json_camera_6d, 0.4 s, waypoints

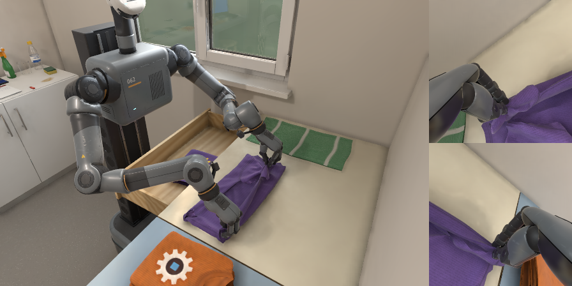R 44 266 880, 1 82 58, 81 33 -48, 0, tips 16 35 124, 24 49 124, 6 50 124, -13 48 121. L 213 77 1095, 1 82 58, -92 -22 33, 0, tips 14 -38 124, 24 -50 125, 6 -51 125, -13 -48 121. Base. Camera 911, -2 -82 -57
{"right": {"position": [0.044, 0.266, 0.880], "rotation": [0.581, -0.471, 0.664, 0.814, 0.331, -0.478], "gripper": 0.000, "thumb": [0.016, 0.035, 0.124], "index": [0.024, 0.049, 0.124], "middle": [0.006, 0.050, 0.124], "ring": [-0.013, 0.048, 0.121]}, "left": {"position": [0.213, 0.077, 1.095], "rotation": [-0.392, 0.536, -0.748, -0.920, -0.217, 0.326], "gripper": 0.000, "thumb": [0.014, -0.038, 0.124], "index": [0.024, -0.050, 0.125], "middle": [0.006, -0.051, 0.125], "ring": [-0.013, -0.048, 0.121]}, "base": [0.000, 0.000, 0.000]}

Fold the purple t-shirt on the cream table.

{"right": {"position": [0.034, 0.273, 0.895], "rotation": [0.580, -0.471, 0.664, 0.814, 0.332, -0.476], "gripper": 0.000, "thumb": [0.022, 0.075, 0.102], "index": [0.022, 0.026, 0.112], "middle": [0.006, 0.039, 0.118], "ring": [-0.012, 0.048, 0.121]}, "left": {"position": [0.189, 0.089, 1.123], "rotation": [-0.228, 0.571, -0.788, -0.973, -0.121, 0.194], "gripper": 0.000, "thumb": [0.023, -0.078, 0.102], "index": [0.022, -0.026, 0.112], "middle": [0.006, -0.039, 0.118], "ring": [-0.013, -0.048, 0.121]}, "base": [0.000, 0.000, 0.000]}
